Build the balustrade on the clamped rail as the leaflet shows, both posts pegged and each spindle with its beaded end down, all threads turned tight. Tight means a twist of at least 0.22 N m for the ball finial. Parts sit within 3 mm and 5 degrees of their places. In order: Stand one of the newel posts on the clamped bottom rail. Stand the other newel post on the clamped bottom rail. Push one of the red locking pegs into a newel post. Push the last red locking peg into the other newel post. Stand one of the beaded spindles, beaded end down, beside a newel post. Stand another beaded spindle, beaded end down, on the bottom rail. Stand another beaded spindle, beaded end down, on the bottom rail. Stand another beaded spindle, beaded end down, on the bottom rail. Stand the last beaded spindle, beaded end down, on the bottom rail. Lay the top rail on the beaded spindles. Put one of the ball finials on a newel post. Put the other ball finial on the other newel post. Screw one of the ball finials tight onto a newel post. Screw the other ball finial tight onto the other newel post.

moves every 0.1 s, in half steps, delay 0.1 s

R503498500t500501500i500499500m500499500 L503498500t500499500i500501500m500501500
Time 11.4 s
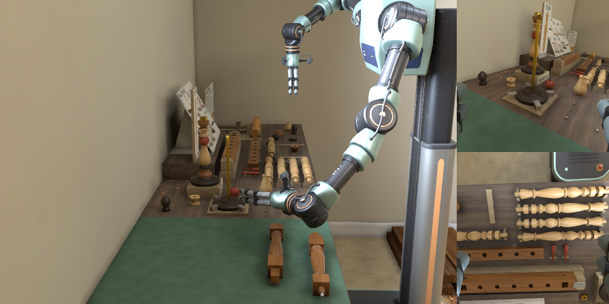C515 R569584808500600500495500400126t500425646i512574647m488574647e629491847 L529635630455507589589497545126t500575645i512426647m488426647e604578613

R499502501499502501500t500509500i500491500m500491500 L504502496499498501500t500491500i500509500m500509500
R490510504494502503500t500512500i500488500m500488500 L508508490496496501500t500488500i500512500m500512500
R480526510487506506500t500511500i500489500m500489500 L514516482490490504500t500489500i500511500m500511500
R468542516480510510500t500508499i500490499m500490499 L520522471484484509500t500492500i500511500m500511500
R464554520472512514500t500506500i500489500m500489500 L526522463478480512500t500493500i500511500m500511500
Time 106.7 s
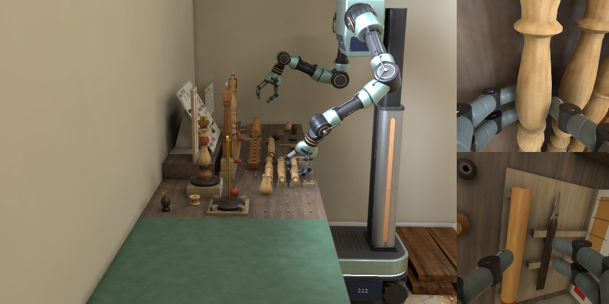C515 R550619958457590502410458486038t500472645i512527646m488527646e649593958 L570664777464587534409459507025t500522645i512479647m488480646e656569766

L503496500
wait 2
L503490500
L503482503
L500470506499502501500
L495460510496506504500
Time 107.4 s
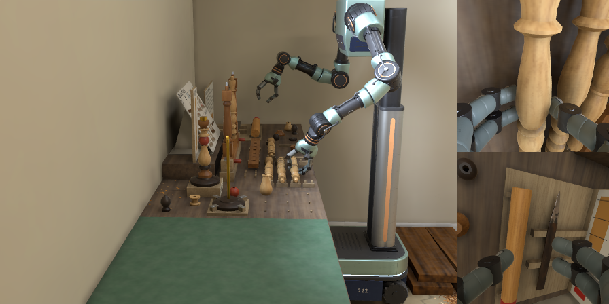C515 R550619958458591502410458486038t500472645i512527646m488527646e649593958 L570662777464587534409459507025t500522645i512479647m488480646e657567765

L491454519492512510500
L486448532489516515500
L481446539486520518500
L480450543485524519500
L478450544484524520500
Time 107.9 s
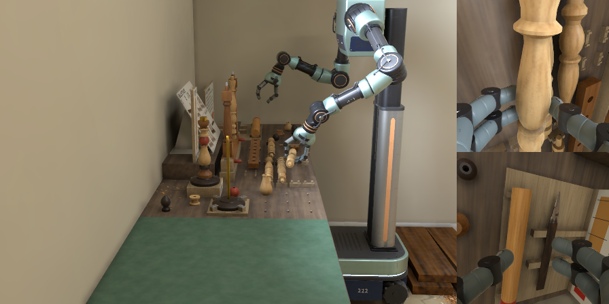C515 R550619958457590502410458486038t500472645i512527646m488527646e649593958 L566650783459586531415452521025t500522645i512479647m488480646e658559759

L475450544482522522500
L474450546482524522500
L475452544484524520500
L474454546482522522500
L474456546482522522500
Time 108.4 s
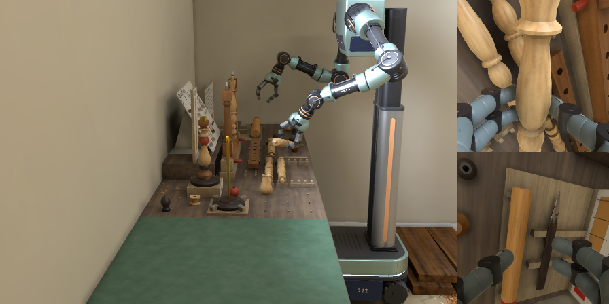C515 R550619958457590502410458486038t500472645i512527646m488527646e649593958 L559637795449582527434442548025t500522645i512479647m488480646e658557758

L474456546482522522500
L471456545482522522500
L471458545482520522500
L468460545482520522500
L467462547481522523500
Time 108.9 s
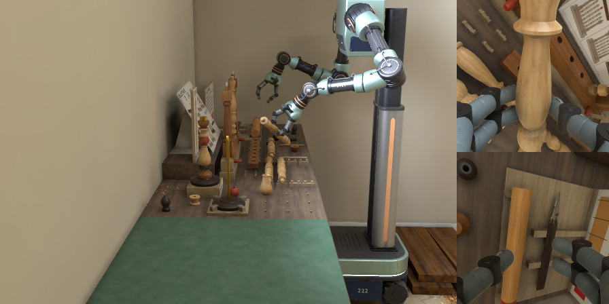C515 R550619958457590502410458486038t500472645i512527646m488527646e649593958 L551626807438575525458441569025t500522645i512479647m488480646e659565764

L467464544481520523500
L465464545481520523500
L464464544482520522500
L463468542482520522500
L461470544481520523500
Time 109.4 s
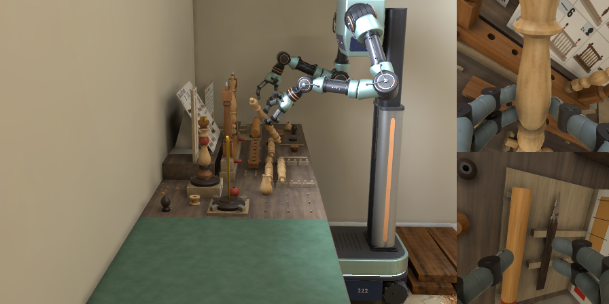C515 R550619958457590502410458486038t500472645i512527646m488527646e649593958 L541616819428565526485449585025t500522645i512479647m488480646e658580780

L458472543482520525500
L458472543482518525500
L457474542481518523500
L456476540481518523500
L453478540482518525500
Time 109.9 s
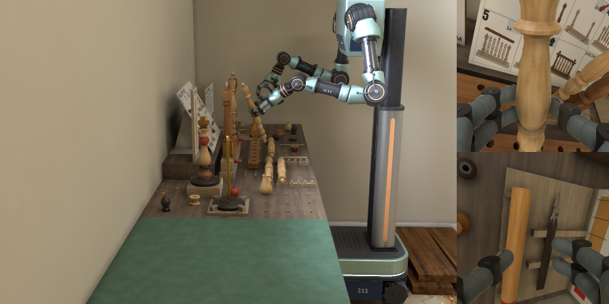C515 R550619958457590502410458486038t500472645i512527646m488527646e649593958 L528609831420553529511465593025t500522645i512479647m488480646e653590799

L453480540482518525500
L452480539480518526500
L453482538480518526500
L454484536482516525500
L458486531485514522500
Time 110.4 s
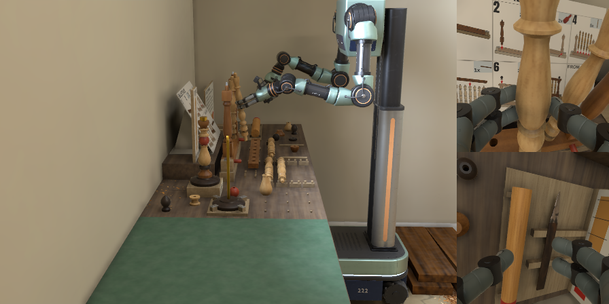C515 R550620958457590502410458486038t500472645i512527646m488527646e649593958 L515604842415539535532487594025t500522645i512479647m488480646e643594814

L469490523491510517500
L482492513495506510500
hold
L500496500499502501500
hold
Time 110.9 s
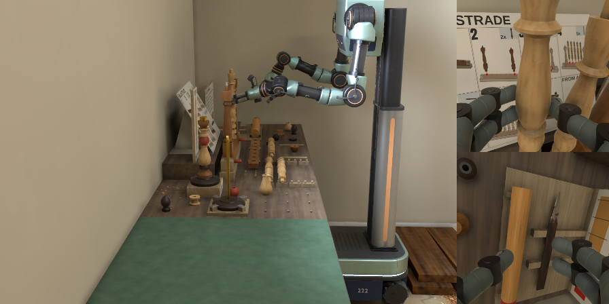C515 R550620958457591502410458486038t500472645i512527646m488527646e650593958 L507602848413531539541499591025t500522645i512479647m488480646e637594819

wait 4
L501498499
hold
hold
L503498500
hold
hold
L503500497
L502504496
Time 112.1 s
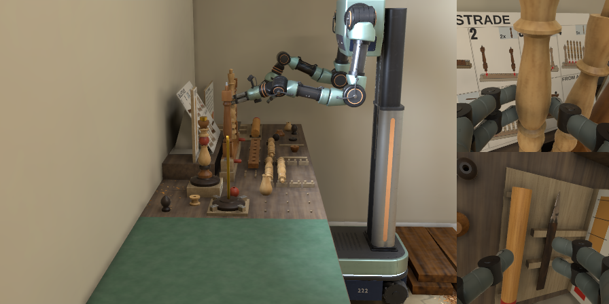C515 R550620958457590502410458486038t500472645i512527646m488527646e650593958 L507602848413531539541500591025t500522645i512479647m488480646e636594818

L502506496
L500506497
L501508499
L503508500
L503508500
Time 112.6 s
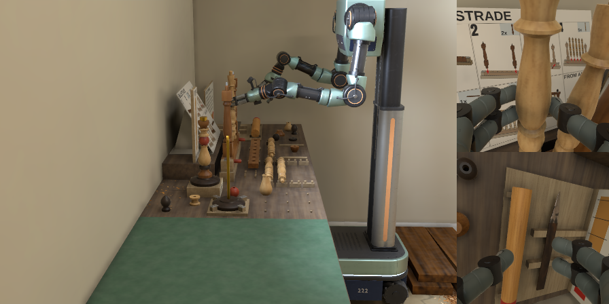C515 R550620958457590502410458486038t500472645i512527646m488527646e650593958 L507604847413531539541500591025t500522645i512479647m488480646e636594818

L503508500
L503506500
L503508500
L503508500499500501500
L503508500
